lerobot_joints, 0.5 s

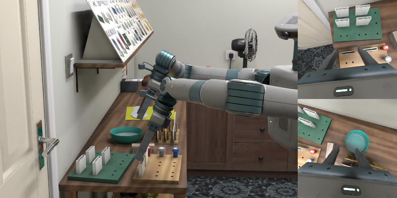R joints 88 50 -68 116 73 -101 70, 634 -282 948, 42 -7 -91, -16 -99 0, 64. L joints 106 29 -101 103 80 -70 60, 691 79 906, 41 -13 -90, -29 -96 0, 86. Torso joints 556. Base. Camera 930 1588 1446, -17 -96 -22, -98 18 -1
{"right_j1.pos": 88.1, "right_j2.pos": 49.6, "right_j3.pos": -68.3, "right_j4.pos": 116.1, "right_j5.pos": 73.1, "right_j6.pos": -101.3, "right_j7.pos": 70.3, "right_grip.pos": 50, "left_j1.pos": 105.5, "left_j2.pos": 29.3, "left_j3.pos": -100.8, "left_j4.pos": 103.3, "left_j5.pos": 80.2, "left_j6.pos": -70.1, "left_j7.pos": 60.1, "left_grip.pos": 67, "t1.pos": 556.2, "forward.pos": 0.0, "left.pos": 0.0, "turn_left.pos": 0.0}

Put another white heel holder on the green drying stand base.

{"right_j1.pos": 88.1, "right_j2.pos": 49.6, "right_j3.pos": -68.4, "right_j4.pos": 116.2, "right_j5.pos": 73.1, "right_j6.pos": -101.4, "right_j7.pos": 70.3, "right_grip.pos": 50, "left_j1.pos": 104.8, "left_j2.pos": 29.3, "left_j3.pos": -101.2, "left_j4.pos": 103.4, "left_j5.pos": 79.7, "left_j6.pos": -69.9, "left_j7.pos": 60.2, "left_grip.pos": 67, "t1.pos": 556.2, "forward.pos": 0.0, "left.pos": 0.0, "turn_left.pos": 0.0}
